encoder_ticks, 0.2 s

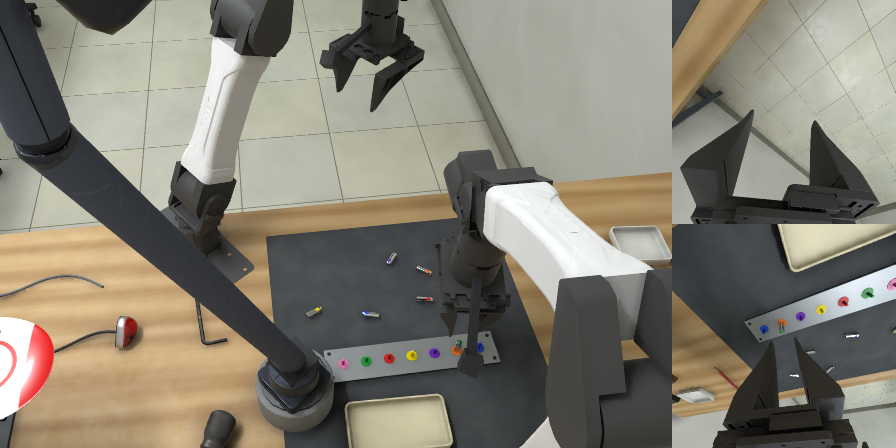R joints 54 -5 120 56 92 9, 200 -106 69, 12 10 -99, -70 71 -1, 27. L joints 0 27 72 83 89 2, 398 294 118, -3 -2 -100, -4 100 -2, 75. Camera -226 -295 780, 46 46 -76, 73 -69 2
2661,1991,3411,2690,3095,2151,27,2048,2352,2869,2993,3056,2072,75

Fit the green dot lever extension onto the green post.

2663,1994,3420,2680,3095,2153,27,2048,2352,2869,2993,3056,2072,75
